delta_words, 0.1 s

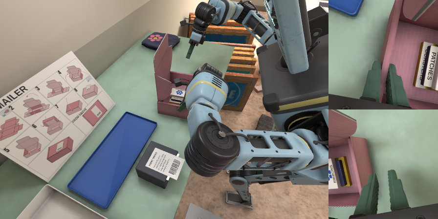R 120 501 817, -29 94 -15, 21 22 95, 16. L 64 573 514, -42 90 10, 26 1 97, 9. Base. Camera 641, -1 75 66, 100 2 0

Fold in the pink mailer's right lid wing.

R left 24 up 8 away 45 tipnear 9 ccw 2 tipright 4 close 16 L left 1 down 1 tipaway 0 close 2 B500500500
